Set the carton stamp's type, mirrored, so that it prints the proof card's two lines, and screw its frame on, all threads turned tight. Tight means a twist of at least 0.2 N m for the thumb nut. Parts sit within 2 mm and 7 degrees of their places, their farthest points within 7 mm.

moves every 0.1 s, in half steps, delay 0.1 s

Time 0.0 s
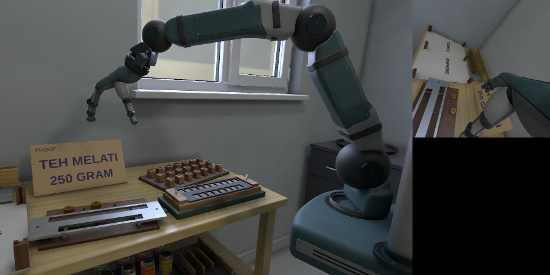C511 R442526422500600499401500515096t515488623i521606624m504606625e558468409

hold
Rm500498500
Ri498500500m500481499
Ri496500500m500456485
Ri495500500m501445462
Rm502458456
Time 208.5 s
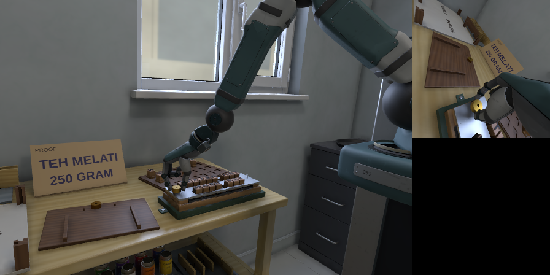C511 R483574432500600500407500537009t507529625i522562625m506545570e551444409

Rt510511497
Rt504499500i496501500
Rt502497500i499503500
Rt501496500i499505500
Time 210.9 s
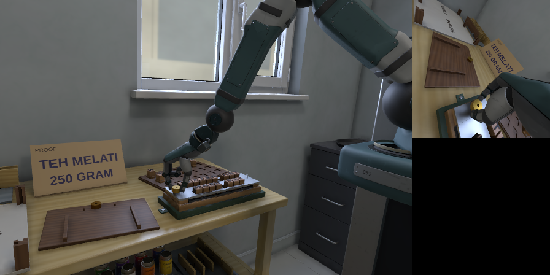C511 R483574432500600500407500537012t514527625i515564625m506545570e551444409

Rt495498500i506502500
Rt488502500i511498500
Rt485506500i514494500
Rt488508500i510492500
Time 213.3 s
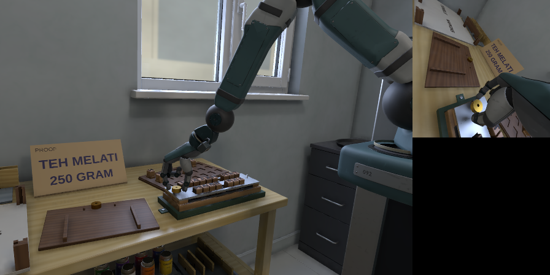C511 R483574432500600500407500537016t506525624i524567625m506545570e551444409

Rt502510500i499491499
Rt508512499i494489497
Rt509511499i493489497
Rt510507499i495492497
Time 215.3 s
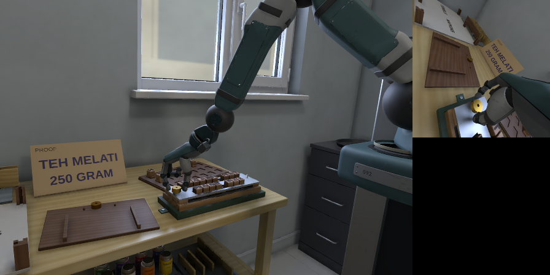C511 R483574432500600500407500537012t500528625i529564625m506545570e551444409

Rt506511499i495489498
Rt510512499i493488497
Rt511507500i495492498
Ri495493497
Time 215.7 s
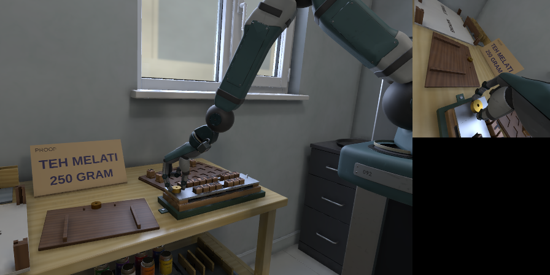C511 R483574432500600500407500537002t500534624i529558625m506545570e551444409

Rt510507499i494493497
Rt511507498i494493496
Rt512508497i494492496
Rt513509497i494492496
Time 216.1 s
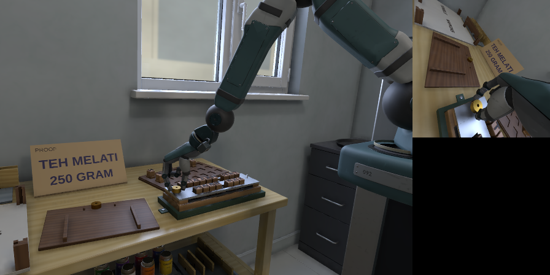C511 R483574432500600500407500537006t503532625i525560625m506545570e551444409

Rt512510497i494491496
Rt512511497i495490497
hold
Rt503499500i497501500
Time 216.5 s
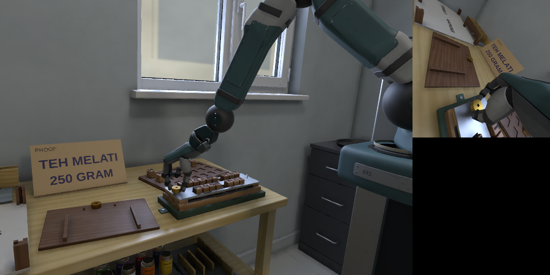C511 R483574432500600500407500537011t511528625i518564625m506545570e551445409

Rt501496500i499504500
Rt500496500i500505500
Rt496497500i504503500
Rt490501500i510499500
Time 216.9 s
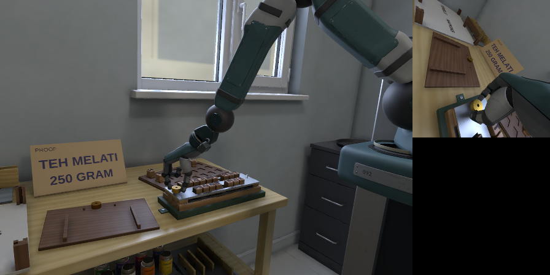C511 R483574432500600500407500537017t514524625i516568625m506545570e551444409

Rt486505500i514494500
Rt487508500i513492500
Rt494509499i505492499
Rt503511499i497490498
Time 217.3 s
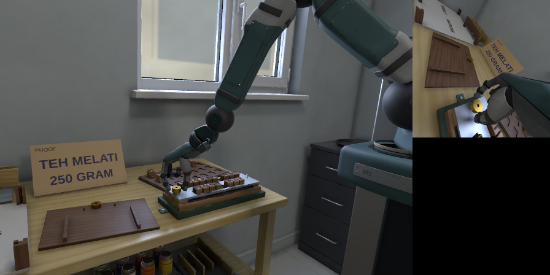C511 R483574432500600500407500537010t499529625i531562626m506545570e551444409

Rt509512499i493488497
Rt511507500i494491498
Ri495492497
Rt510507499i495493497
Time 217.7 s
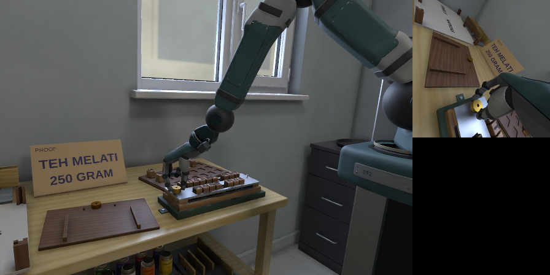C511 R483574432500600500407500537002t501534625i528558625m506545570e551444409

Rt511507498i495493496
Rt512508498i494493497
Rt513508497i494492496
Ri494491496
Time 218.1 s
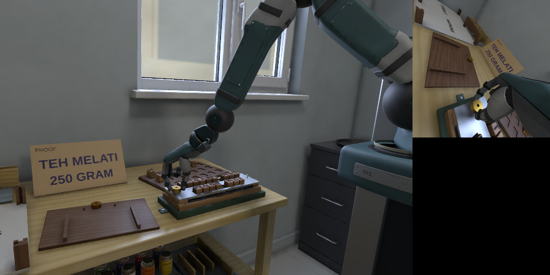C511 R483574432500600500407500537007t505530625i524561625m506545570e551444409

Rt512511497i495490497
Ri496490497
Rt505500500i496501500
Rt502497500i498503500
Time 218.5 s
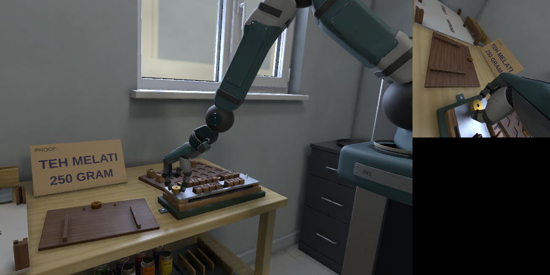C511 R483574432500600500407500537011t512528625i517564625m506545570e551444409

Rt501496499i499504499
Rt499497499i503503499
Rt492499500i508501500
Rt487504500i513497500
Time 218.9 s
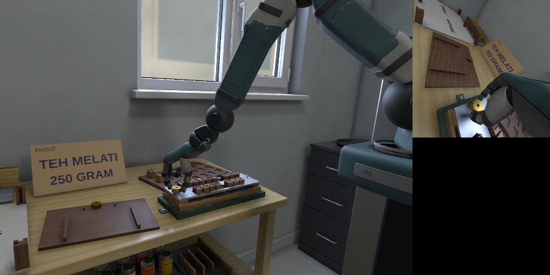C511 R483574432500600500407500537017t514524624i516568625m506545570e551444409

Rt485507500i513493500
Rt491509500i508492500
Rt500510500i501491499
Rt508512499i495489497
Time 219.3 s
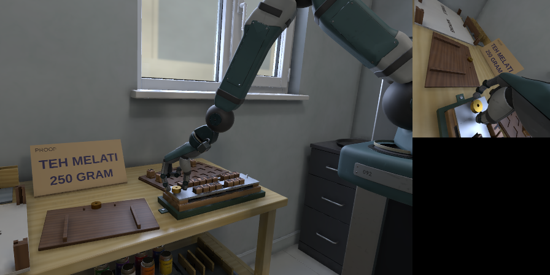C511 R483574432500600500407500537009t498529624i531562625m506545570e551444409

Rt510512499i493488497
Rt510507500i494492498
Rt510506499
Rt511506499i495493497
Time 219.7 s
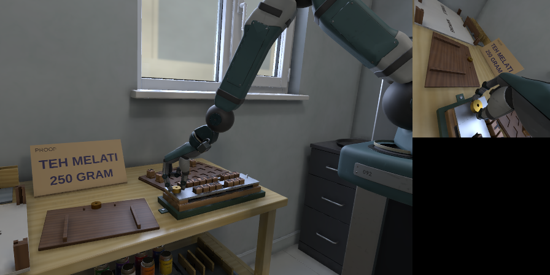C511 R483574432500600500407500537002t501534625i528558625m506545570e551444409

Rt512507498i495493496
Rt512508497i494493496
Rt512509497i493492496
Rt512510497i494491497
